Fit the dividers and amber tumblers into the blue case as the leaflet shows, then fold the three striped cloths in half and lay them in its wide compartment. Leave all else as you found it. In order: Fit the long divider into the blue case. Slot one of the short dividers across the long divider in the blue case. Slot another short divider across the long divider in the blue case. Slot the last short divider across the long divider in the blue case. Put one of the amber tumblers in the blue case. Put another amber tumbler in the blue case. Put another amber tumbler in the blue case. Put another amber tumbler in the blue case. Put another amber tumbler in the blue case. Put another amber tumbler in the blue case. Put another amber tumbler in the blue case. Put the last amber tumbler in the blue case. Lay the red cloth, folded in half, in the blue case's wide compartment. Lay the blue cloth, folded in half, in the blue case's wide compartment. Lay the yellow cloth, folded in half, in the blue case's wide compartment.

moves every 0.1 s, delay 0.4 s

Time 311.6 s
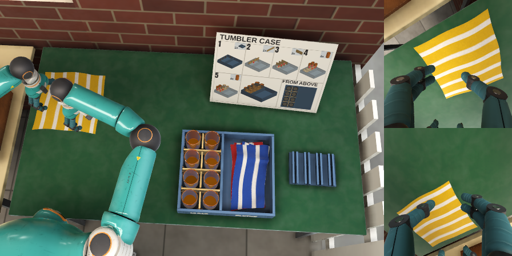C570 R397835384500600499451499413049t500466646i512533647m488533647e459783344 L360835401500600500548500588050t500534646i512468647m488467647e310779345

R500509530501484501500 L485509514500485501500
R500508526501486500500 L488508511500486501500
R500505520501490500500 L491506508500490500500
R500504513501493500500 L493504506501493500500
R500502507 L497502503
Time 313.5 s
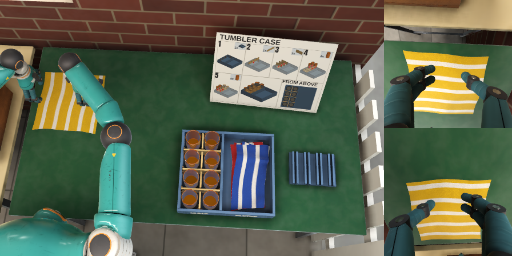C570 R398849408500600499495499400046t500468645i512531647m488531647e438789346 L349849410500600499506501600046t500532645i512469646m488469646e313786346

R500500500500500500500
hold
hold
hold
R500501500 L500502500
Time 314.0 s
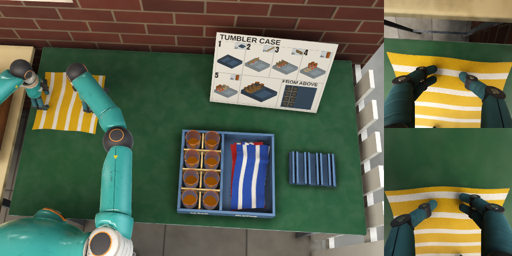C570 R398859408500600499495499400044t500469645i512530646m488530646e438794345 L349858410500600498506502600044t500531645i512470646m488470646e314791345

R500503500 L500503500
R500504499 L500504500
R500503500 L500504500
R500503500 L500505500
R500504500 L500504500
R500505500 L500505500
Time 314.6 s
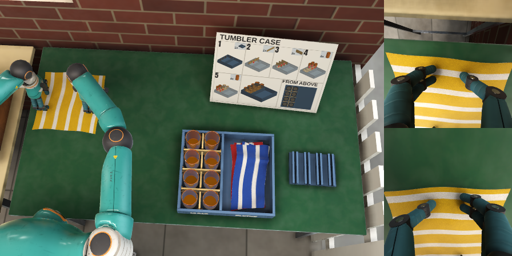C570 R398860408500600499495499400045t500468645i512531646m488530646e438795345 L349859410500600498505502600045t500531645i512470646m488470646e314792345

Rt500500501
Ri500500501 Lt500501501
R500504500t500502500i500499500m500499500
Rt500505499i500496499m500496499 Li500500501m500500501
Ri500496500m500496500
Rt500504500i500497500m500497500 Lt500502501
